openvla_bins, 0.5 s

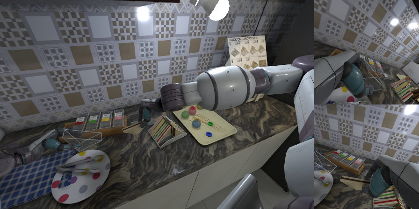R -75 86 625, -33 81 49, -33 -59 74, 6, tips 21 39 153, 24 75 155, 9 55 79. L -391 173 622, 82 19 53, 37 53 -76, 51, tips 23 -23 153, 30 -95 155, 5 -94 155. Base. Head -34 35. Camera 652, 0 -82 -57

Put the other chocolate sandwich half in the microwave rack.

158 127 138 157 157 73 0 129 129 128 128 128 129 128 129 127 124 128 128 128 128 128 78 128 128 128 128 128 128 128 128 128 128 128 128 128 128
